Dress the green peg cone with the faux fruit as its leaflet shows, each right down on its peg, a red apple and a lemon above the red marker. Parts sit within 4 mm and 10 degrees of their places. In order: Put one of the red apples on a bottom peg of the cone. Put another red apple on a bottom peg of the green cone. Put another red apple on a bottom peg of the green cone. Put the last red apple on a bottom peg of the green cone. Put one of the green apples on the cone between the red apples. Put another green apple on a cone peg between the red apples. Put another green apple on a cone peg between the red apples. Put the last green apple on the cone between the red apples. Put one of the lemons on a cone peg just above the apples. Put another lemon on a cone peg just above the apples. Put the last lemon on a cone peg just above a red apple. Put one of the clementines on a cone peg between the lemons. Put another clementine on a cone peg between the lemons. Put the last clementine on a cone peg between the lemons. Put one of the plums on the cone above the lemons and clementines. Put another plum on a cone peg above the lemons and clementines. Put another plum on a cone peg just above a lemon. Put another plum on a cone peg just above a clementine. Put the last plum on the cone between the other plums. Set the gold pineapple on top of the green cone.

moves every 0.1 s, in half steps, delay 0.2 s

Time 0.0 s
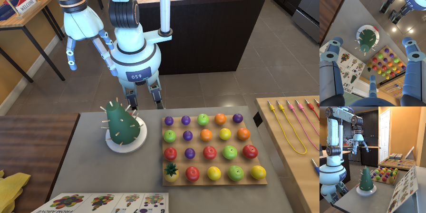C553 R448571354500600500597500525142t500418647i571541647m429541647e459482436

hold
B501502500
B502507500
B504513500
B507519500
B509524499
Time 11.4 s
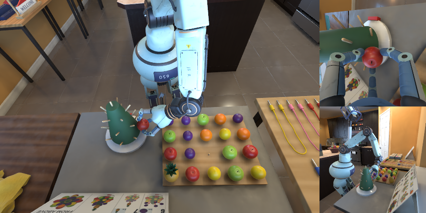C553 R474644338425565510560573468046t500469646i526513646m470516646e514524366

Rt500504499i495498499m506496498
Rt500499500i501500500m499500500
Rt500497500i503502500m497501500
Rt500495500i504503500m496502500
Rt500493500i508506500m495504500
Ri506505500m498503500
Rm500501500
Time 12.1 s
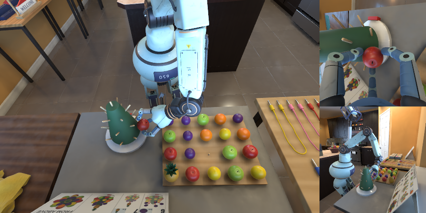C553 R474644338425565510560573468057t500464646i531516646m466518646e514524366

R502498499
R515488498
R533474496
R558464491498500497500
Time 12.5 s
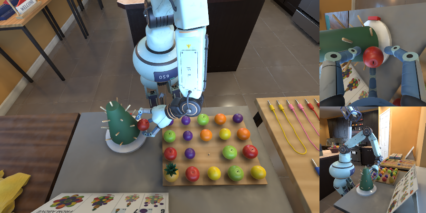C553 R474644338425565510560573468063t500461646i534520646m466520646e514524366

R576464486496500490500
R591470480494498483500
R598480475491498477500
R599486474490498476500
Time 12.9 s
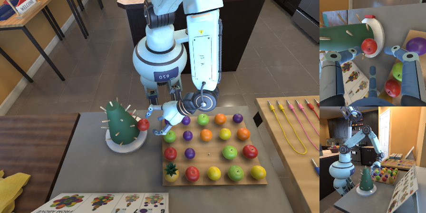C553 R491636335430571507565568466063t500461646i534520646m466520646e520517372

R601490473490498476500
R602494475492498475500
R604498474492496475500
R604500474492496475500
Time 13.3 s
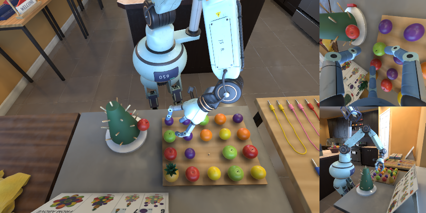C553 R514634329444583501577553463063t500461646i534520646m466520646e525514377

R602500475492498475500
R604502474491498473500
R601504473491496473500
R601504473492496475500t500500501
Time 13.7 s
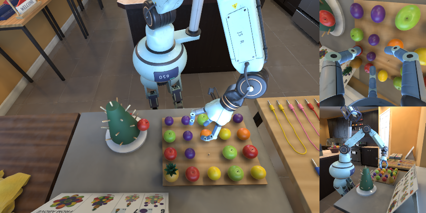C553 R537634323460591494586535462063t500461646i534520646m466520646e530515379

R601506473492496475500
R603508472491496473500
R601510473489496471500
R595510475489498471500
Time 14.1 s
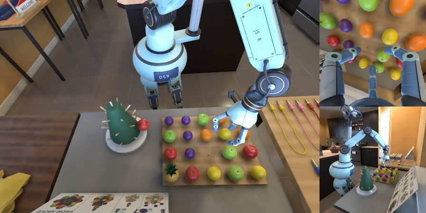C553 R560635318477597487591516463063t500460647i534520646m466520646e535518379

R581512476492498475500
R560518480493498481500
R537520484496500486500
R518514491498500492500
